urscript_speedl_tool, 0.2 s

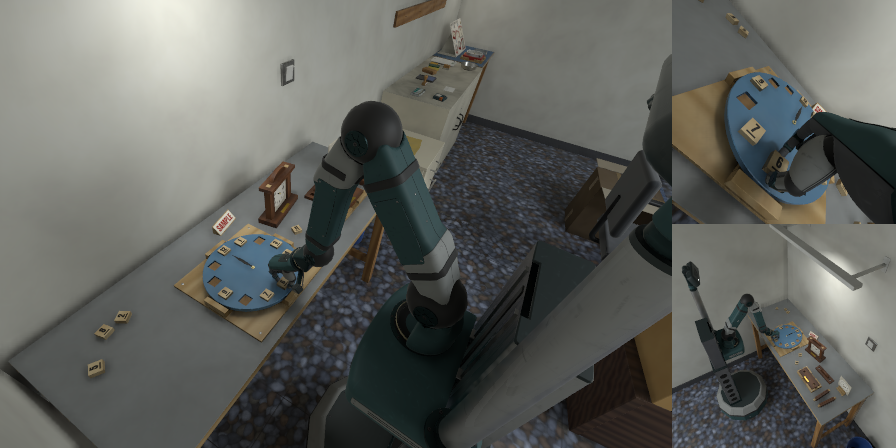R -89 793 584, 4 100 7, -87 0 49, 15, tips 15 25 124, 15 67 125, 7 44 63. Base. Camera 847, 6 68 73, 100 -9 0

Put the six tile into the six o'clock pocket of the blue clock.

speedl(in_tool([0.000, 0.000, -0.006, 0.00, 0.00, 0.00]), a=5)
rq_move(207)
set_thumb([0.000, -0.025, 0.003])
set_index([-0.002, 0.029, 0.003])
set_middle([0.000, 0.000, 0.000])
set_base([0.000, 0.000, 0.00])
